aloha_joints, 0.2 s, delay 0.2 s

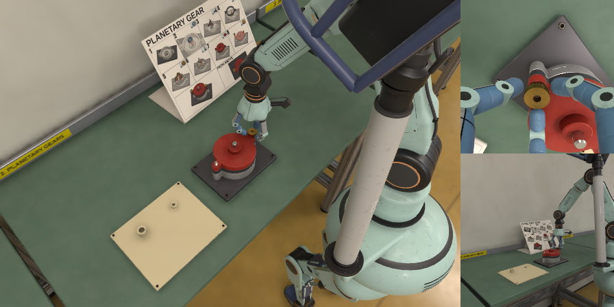R joints -25 14 123 -5 36 -91, 345 164 103, 1 0 -100, -51 86 0, 34, tips 0 -25 146, 21 12 146, -22 13 147. Torso joints 280. Base. Camera -216 601 969, 49 -31 -81, -54 -84 -1
[-0.432, 0.245, 2.148, -0.094, 0.624, -1.596, 0.24, 0.000, -0.025, 0.146, 0.021, 0.012, 0.146, -0.022, 0.013, 0.147, 0.280, 0.000, 0.000, 0.000]

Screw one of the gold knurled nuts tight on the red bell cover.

[-0.432, 0.249, 2.142, -0.094, 0.632, -2.564, 0.24, 0.000, -0.025, 0.146, 0.022, 0.012, 0.146, -0.022, 0.012, 0.147, 0.280, 0.000, 0.000, 0.000]
